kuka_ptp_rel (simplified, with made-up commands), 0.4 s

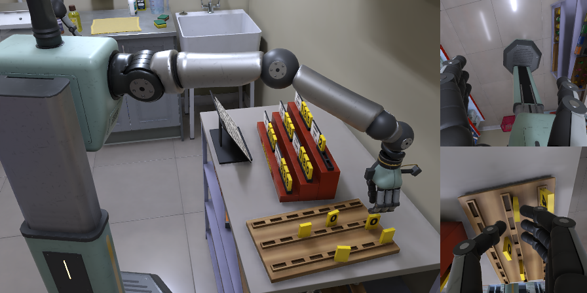R joints 11 103 -121 43 35 55 -81, 2 -894 118, 0 0 -100, -97 -24 0, 20, tips 0 -20 145, 23 18 147, 0 18 147, -23 18 147. L joints 156 33 -116 121 -75 53 -98, 381 151 433, 0 0 -100, 0 -100 0, 126, tips 0 76 145, 23 -74 147, 0 -74 147, -23 -74 147. Torso joints 793. Base. Camera -849 -524 890, 82 8 -57, 9 -100 0

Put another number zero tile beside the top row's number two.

R: PTP_REL {A1 7.50, A2 -1.32, A3 -5.75, A4 -1.87, A5 -2.38, A6 0.65, A7 -3.38}
R: GRIP(20.2)
L: PTP_REL {A1 -0.01, A2 0.01, A3 -0.04, A4 -0.03, A5 -0.01, A6 -0.01, A7 -0.05}
